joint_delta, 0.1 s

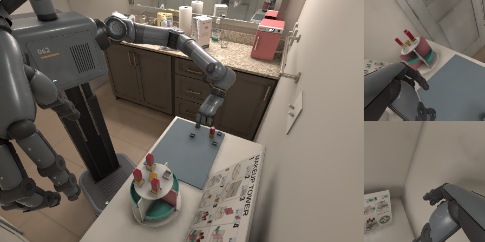R joints 103 49 -58 48 -107 94 -128, 701 -168 579, -2 23 -97, 86 -49 -14, 96, tips 17 -13 122, 29 106 123, 6 107 125, -18 107 121. L joints 30 75 -32 92 113 -69 -66, 540 342 191, 0 -3 -100, -22 98 -3, 24, tips 17 -18 124, 26 -74 125, 6 -44 75, -13 -40 67. Torso joints 769. Camera 910 -172 769, -52 52 -68, 69 72 3

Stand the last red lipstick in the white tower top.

R500500500499500500500500 L500461500370502430355501t500500500i500500500m500500500r500500500
